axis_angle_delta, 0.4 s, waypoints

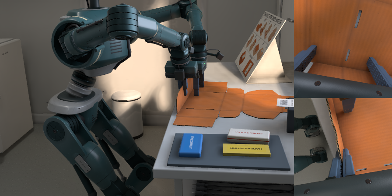R 390 -67 878, 0 29 -96, 100 1 0, 3. L 419 90 845, 0 0 -100, 1 -100 0, 110. Base. Camera 693 -1413 1296, -30 90 -30, 95 30 -5

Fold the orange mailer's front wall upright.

right position: -0.2 0.0 -0.1; rotation: -0.39 0.75 -0.53 0.8; gripper: 0.0
left position: -0.2 0.2 -0.4; rotation: -0.17 0.61 -0.77 0.8
base: 0.0 0.0 0.0
